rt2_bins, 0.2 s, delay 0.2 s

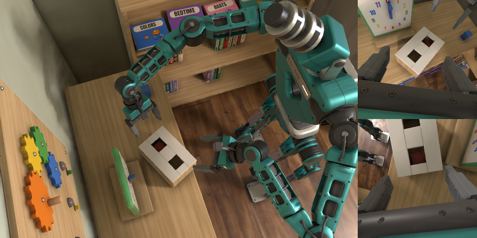R 582 -101 204, -17 37 -91, 91 42 1, 94. L 441 93 306, 65 -41 -64, -53 -85 0, 94. Camera 612 421 1491, -11 -37 -92, -95 31 -1

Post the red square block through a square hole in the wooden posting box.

0 129 125 130 128 128 128 0 128 128 128 128 128 128 1
